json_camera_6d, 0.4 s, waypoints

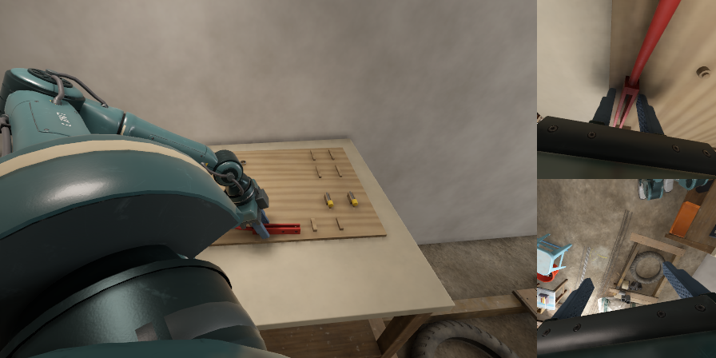R 489 276 -36, 0 76 64, -58 -52 62, 110. L -11 124 672, 37 71 60, -1 -65 76, 34. Base. Head 54 40. Camera 556, 0 -76 -64
{"right": {"position": [0.489, 0.276, -0.036], "rotation": [-0.812, 0.376, -0.446, -0.583, -0.524, 0.621], "gripper": 0.110}, "left": {"position": [-0.011, 0.124, 0.672], "rotation": [-0.927, 0.292, 0.234, -0.010, -0.645, 0.764], "gripper": 0.034}, "base": [0.000, 0.000, 0.000], "head": [0.949, 0.700]}

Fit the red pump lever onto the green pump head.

{"right": {"position": [0.489, 0.276, -0.036], "rotation": [-0.812, 0.376, -0.446, -0.583, -0.524, 0.621], "gripper": 0.110}, "left": {"position": [-0.011, 0.124, 0.672], "rotation": [-0.927, 0.293, 0.234, -0.011, -0.646, 0.763], "gripper": 0.000}, "base": [0.000, 0.000, 0.000], "head": [0.947, 0.700]}
